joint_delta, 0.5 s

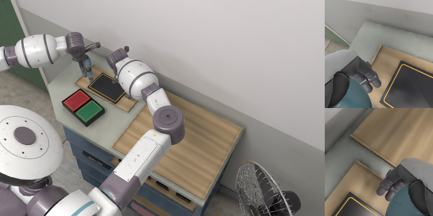R joints 121 3 -98 76 -90 86 -25, 748 230 950, -4 53 -85, 15 -84 -53, 76, tips 22 10 153, 30 106 155, 6 106 154. L joints 109 68 -81 105 75 -92 99, 690 407 964, -17 -39 -90, -43 -80 43, 76, tips 21 -10 153, 30 -106 155, 6 -106 154. Torso joints 430. Base. Camera 6 -549 2267, 47 33 -81, 61 -79 3

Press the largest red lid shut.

R499500500500500500500499i500500499m500500500 L505537494571460538343500t500500500i500500500m500500500 B500500500
